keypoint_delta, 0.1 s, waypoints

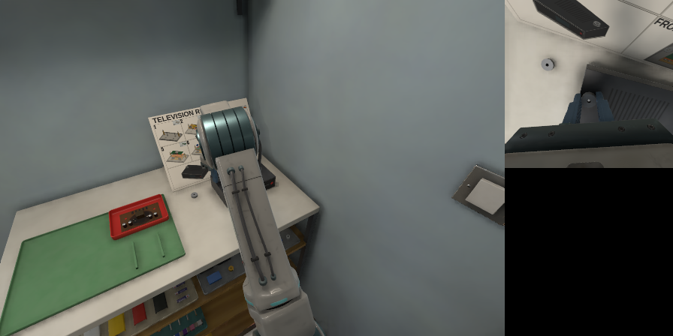R -130 557 668, 0 100 0, 62 0 78, 24. Base. Camera 1483, 0 61 79, 100 0 0

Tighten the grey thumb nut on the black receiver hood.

R500499500504500504498500497 B501500500
